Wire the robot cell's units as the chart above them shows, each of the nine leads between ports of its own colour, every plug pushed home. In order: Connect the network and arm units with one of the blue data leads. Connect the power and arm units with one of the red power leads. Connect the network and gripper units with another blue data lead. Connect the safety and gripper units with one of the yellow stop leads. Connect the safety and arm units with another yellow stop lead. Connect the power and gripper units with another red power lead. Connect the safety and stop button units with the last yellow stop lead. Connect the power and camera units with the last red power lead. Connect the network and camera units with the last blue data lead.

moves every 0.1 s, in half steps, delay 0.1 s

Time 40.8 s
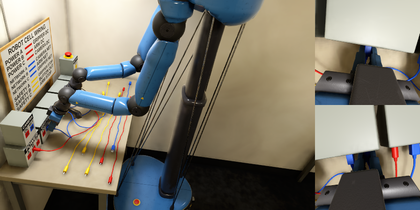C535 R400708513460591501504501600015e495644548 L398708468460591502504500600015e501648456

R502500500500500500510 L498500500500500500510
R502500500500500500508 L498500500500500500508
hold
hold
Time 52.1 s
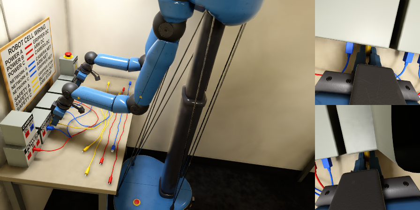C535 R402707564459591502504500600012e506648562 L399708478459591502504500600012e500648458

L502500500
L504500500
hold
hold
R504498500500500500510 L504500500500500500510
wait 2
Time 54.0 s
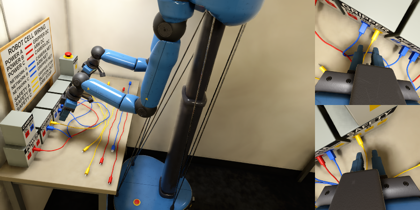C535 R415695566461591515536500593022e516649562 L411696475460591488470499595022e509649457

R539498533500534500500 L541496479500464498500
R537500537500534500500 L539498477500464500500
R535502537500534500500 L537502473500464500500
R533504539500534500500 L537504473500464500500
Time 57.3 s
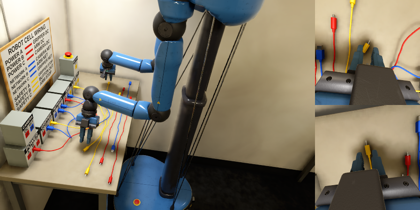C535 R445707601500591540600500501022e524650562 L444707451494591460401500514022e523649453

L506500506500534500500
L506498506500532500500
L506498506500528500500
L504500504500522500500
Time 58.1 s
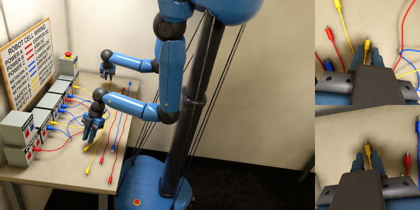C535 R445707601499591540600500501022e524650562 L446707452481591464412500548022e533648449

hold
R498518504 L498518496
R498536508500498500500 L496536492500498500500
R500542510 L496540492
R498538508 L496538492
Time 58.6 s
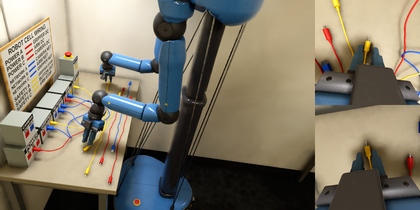C535 R445711602499591541600500502022e523650562 L445711452481591464412500547022e533648450

R498530506 L496530494
R500522504 L498522496
R502512502 L500512496
hold
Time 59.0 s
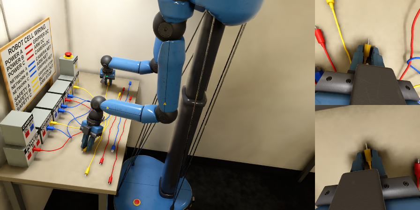C535 R445719604499591541600500502022e522650562 L444718450481591464412500547022e531649451

hold
R502504500500500500478 L500502498500500500478
hold
hold
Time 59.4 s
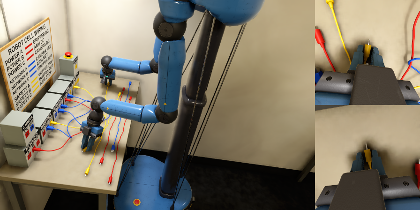C535 R445719604499591540600500502022e522650562 L444719450481592465412500547022e531649451

hold
L498502500
hold
hold
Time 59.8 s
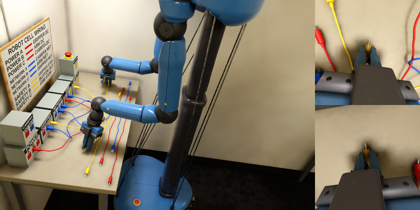C535 R445719604499591541600500502012e522650562 L445719450481591464412500547012e531649451

hold
R492482496500496500500 L492480504
R486462492500492500500 L486458510500502500500
R486460492500482500500 L479442521500512500500
R488468492500472500500 L469434529500520500500
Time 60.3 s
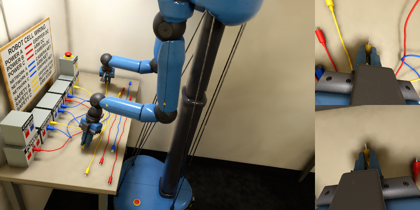C535 R443713603497591540600500507012e522650562 L442713452480591465413500549012e531649451

R486472490500466500500 L457440544500524500500
R484472489500466500500 L448452556500526500500
R482476489500466500500 L444468566500528500500
R478480487500464500500 L447480574500528500500
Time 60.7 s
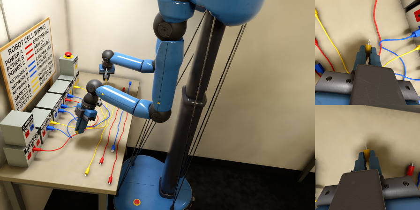C535 R440707600487591538595500532012e525650561 L432700462473591469424500565012e524649452

R475482485500464500500 L455488580500526500500
R477482483500466500500 L465492585500526500500
R477486481500466500500 L475496591500528500500
R475490481500466502500 L485500593502528502500
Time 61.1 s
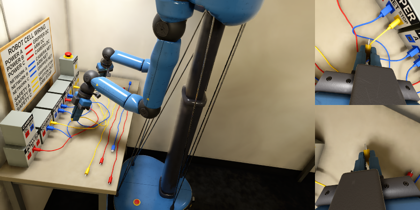C535 R435703597477591534582500557012e526650561 L423698481468591474439501579012e513649457

R473492481500466502500 L491502592502526500500
R473494479500466500500 L493504592502526500500
R471498479500464500500 L493504594502528500500
R473500479498464500500 L493504594500528500500
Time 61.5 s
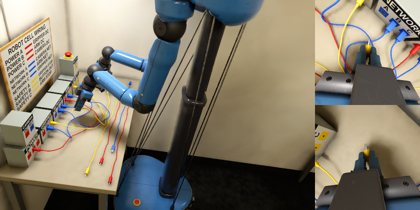C535 R429702593470591528567500574012e526650561 L421699499463591481454500589012e507648463

R473500481498466500500 L495504594500528500500
R473500481500466500500 L495504594502528500500
R473502483500466500500 L495504594502526500500
R471504483500466500500 L493504594502526500500
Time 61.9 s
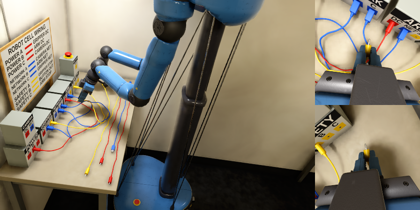C535 R422702588463591517541500591012e523650562 L419700523460591490477500597012e501646471

R471506485500466500500 L489508592500528500500
R472508487500466500500 L483512589500526500500
R470510491500466500500 L468518571502524500500
R470514493500470500500 L458526552502520500500
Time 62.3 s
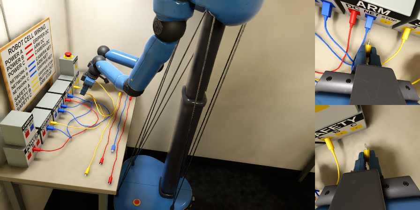C535 R416704585460591507516500599012e518650563 L416702543459591498497501600012e493641483

R466518495498482500500 L457526526500512498500
R466520497 L464520507
R480512499 L480512499502500500500
hold
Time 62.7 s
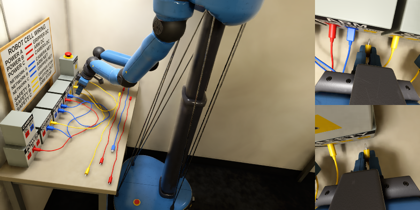C535 R408708584460592501504501600012e510649565 L408708549460591501505501600012e485635490

R502498500
hold
hold
hold
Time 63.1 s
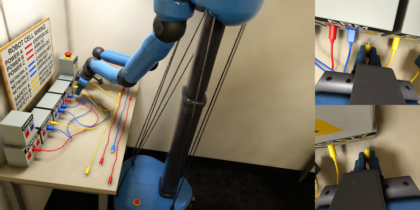C535 R409708584460591501504501600012e510649565 L408708548459591502504500600012e484635490

R494500500 L492502500
R490500498 L486502500
R486498498 L484500501
R484498501 L482498501
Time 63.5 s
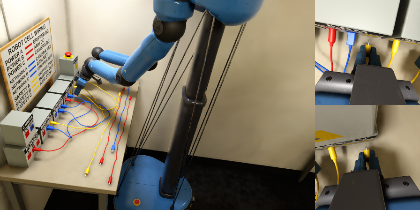C535 R407708584460591501505501600012e509649565 L406708548459591502504500600012e483634491

R482500501 L480500501
R478498501 L478500501
R470500501 L472500501
R468500501502498502500 L470500501
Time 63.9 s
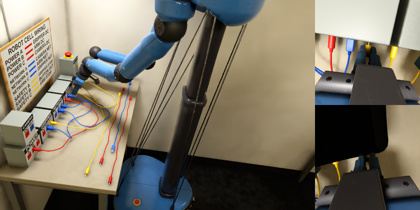C535 R404708584460592501505501600012e505648566 L402708548460592502504500600012e480631493

R472500503 L472500503
R476500503500500504500
hold
R482500501 L484500501
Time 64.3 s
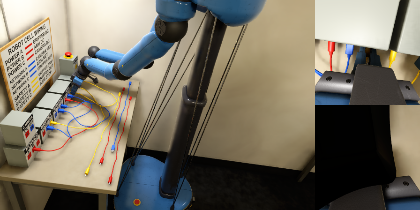C535 R402708584461592502504500600012e502647566 L401708549461592501504500600012e477629495

R492500500 L494502502
R502500500 L504502500
R504500500 L506500500
hold
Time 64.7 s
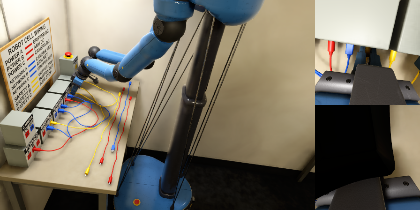C535 R402708584460591502504500600012e504648566 L401708549459591502504500600012e479631493

hold
R502500500500500500510 L504500500500500500510
hold
hold
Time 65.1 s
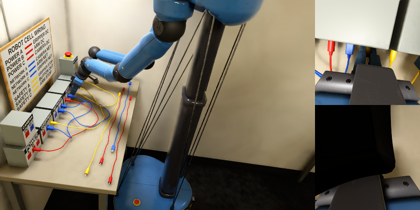C535 R402708584459591502504500600012e504648566 L401708549459591502504500600012e479631493

hold
R502494500 L504494500
R510476500500502500500 L512476500500498500500
R520458499500506500500 L524456497500494500500
